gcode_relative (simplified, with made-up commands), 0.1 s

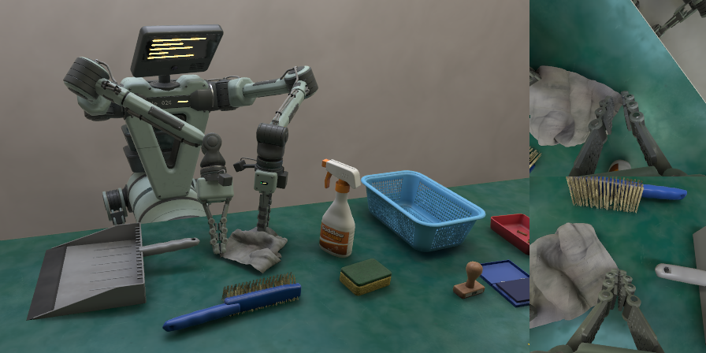R 705 -18 21, 56 -10 -83, -18 -98 0, 1. L 644 120 20, -2 -5 -100, -81 59 -1, 16. Camera 1557 -295 595, -83 38 -40, 40 92 4

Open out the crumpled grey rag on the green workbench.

T1 G91 G1 X0.0 Y0.0 Z0.0 A0.0 B0.0 C0.0 S0.2
T2 G91 G1 X1.4 Y-1.1 Z0.3 A0.1 B-0.2 C0.0 S0.0
